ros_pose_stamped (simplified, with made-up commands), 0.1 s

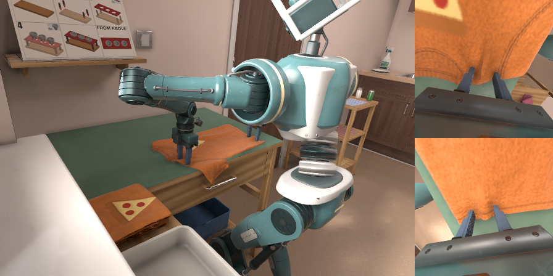R 352 -185 15, 1 0 -100, 100 2 1, 42. L 342 237 14, 1 1 -100, -100 -1 -1, 41. Base. Camera -426 796 516, 69 -61 -39, -64 -77 7
right_pose: {position: {x: 0.3516, y: -0.1853, z: 0.0146}, orientation: {x: 0.701, y: 0.713, z: 0.003, w: 0.002}}
right_gripper: {position: 0.0415}
left_pose: {position: {x: 0.3419, y: 0.2372, z: 0.0143}, orientation: {x: -0.711, y: 0.703, z: 0.000, w: 0.004}}
left_gripper: {position: 0.0414}
base: {forward: 0.0000, left: 0.0000, turn_left: 0.000}

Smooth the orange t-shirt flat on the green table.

right_pose: {position: {x: 0.3517, y: -0.1856, z: 0.0115}, orientation: {x: 0.701, y: 0.714, z: 0.002, w: 0.002}}
right_gripper: {position: 0.0345}
left_pose: {position: {x: 0.3419, y: 0.2373, z: 0.0123}, orientation: {x: -0.710, y: 0.704, z: 0.000, w: 0.004}}
left_gripper: {position: 0.0339}
base: {forward: -0.0002, left: 0.0000, turn_left: 0.000}
